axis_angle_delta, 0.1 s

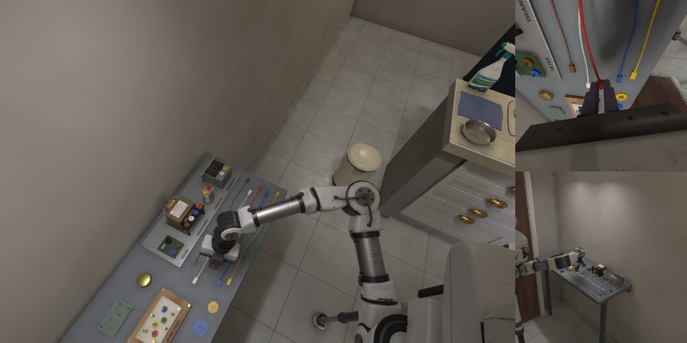R 725 -47 68, 12 32 -94, -97 -18 -18, 10. Base. Camera 575 115 960, 15 -53 -84, -92 -38 7

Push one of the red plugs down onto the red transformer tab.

position: 0.9 -2.1 2.2; rotation: -0.63 -0.54 0.55 15.4; gripper: 0.0
